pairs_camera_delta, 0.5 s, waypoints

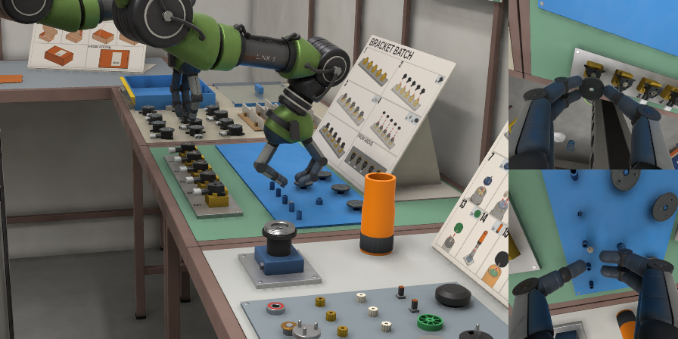R 71 29 1566, 7 94 34, 97 -15 20, 17, tips 0 -17 129, 12 16 130, -12 16 131. L -142 -124 1820, -1 95 30, 43 28 -86, 30, tips 0 23 145, 12 -24 146, -12 -24 146. Base. Camera 1311, 2 -96 -28

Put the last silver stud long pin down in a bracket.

R: position x=-1 y=+15 z=+5 rotation rx=-3.7 ry=-7.0 rz=+3.2 grip=-1 thumb thumb_x=+0 thumb_y=+0 thumb_z=+0 index index_x=+0 index_y=-1 index_z=+1 middle middle_x=+0 middle_y=+0 middle_z=+0 | L: position x=+0 y=+1 z=+0 rotation rx=+0.2 ry=-0.1 rz=+0.2 grip=-15 thumb thumb_x=+0 thumb_y=-7 thumb_z=-2 index index_x=+0 index_y=+6 index_z=-1 middle middle_x=+0 middle_y=+5 middle_z=-1 | base forward=+1 left=+0 turn_left=+0.0
